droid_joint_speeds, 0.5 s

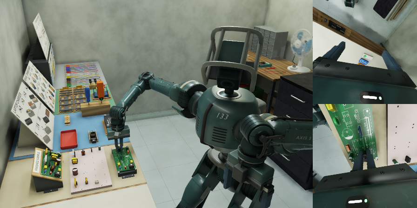R joints 103 87 -117 117 -96 76 -42, 348 -403 34, 0 0 -100, 96 -29 0, 11. L joints -4 121 25 108 125 -97 28, 350 366 317, 0 0 -100, 0 100 0, 110. Torso joints 353. Base. Camera 869 710 865, -51 -75 -43, -83 56 0

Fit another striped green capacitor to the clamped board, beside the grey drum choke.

[-0.01, 0.00, -0.01, 0.00, -0.01, -0.02, 0.00, 0.76, 0.00, 0.00, 0.00, 0.00, 0.00, 0.00, 0.00, 0.00, 0.000, 0.000, 0.000, 0.000]
